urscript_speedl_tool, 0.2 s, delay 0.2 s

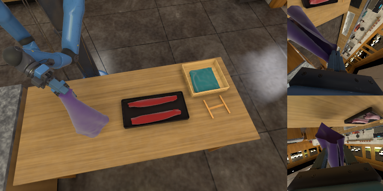R -481 937 444, 73 25 -64, 66 0 75, 50. L -346 606 321, 75 48 -45, 56 -83 5, 2. Base. Camera 1121, -2 90 44, 100 2 0

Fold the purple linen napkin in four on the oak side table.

speedl(in_tool([0.000, 0.000, 0.000, 0.00, 0.00, 0.00]), a=5) # right
rq_move(120) # right
speedl(in_tool([0.000, 0.000, 0.000, 0.00, 0.00, 0.00]), a=5) # left
rq_move(250) # left
set_base([0.000, 0.000, 0.00])
